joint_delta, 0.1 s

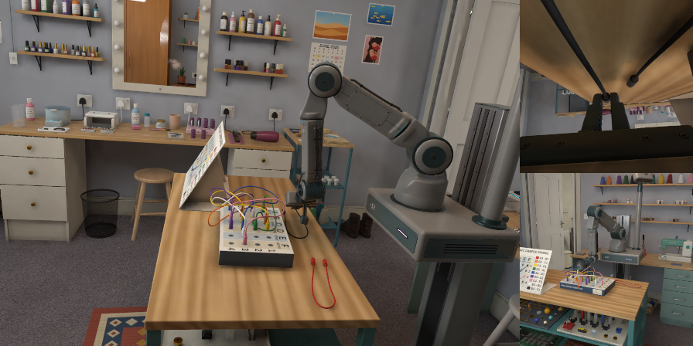R joints 17 57 -4 131 -113 53 9, 354 -296 837, -3 -81 -59, 100 -3 -1, 11. Torso joints 588. Base. Camera 774 1093 1393, -18 -94 -29, -98 16 9

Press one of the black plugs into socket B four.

R509391495506616429352489 B500500500
